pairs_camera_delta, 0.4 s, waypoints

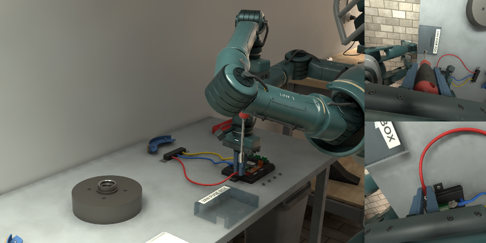R 177 152 1474, -2 95 31, -71 -23 66, 8. L 164 -47 1247, -2 95 31, -69 -24 69, 34. Base. Camera 652, 2 -95 -31

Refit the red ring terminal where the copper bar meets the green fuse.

R: position x=+25 y=-16 z=+28 rotation rx=+0.3 ry=-4.6 rz=-1.9 grip=-8 | L: position x=+0 y=+0 z=+0 grip=-34 | base forward=+0 left=+0 turn_left=+0.0
